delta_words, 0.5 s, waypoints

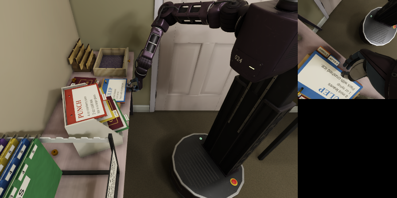R -95 666 763, -82 57 0, 57 82 0, 12, tips 13 27 104, 19 52 106, 5 52 105, -8 33 55, -18 33 49. Base. Camera 1466, 2 70 71, 100 -3 0

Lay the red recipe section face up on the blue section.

R left 9 up 118 near 144 tipnear 1 ccw 12 tipleft 7 open 1t500500500i500500500m500501500r500500500l500500501
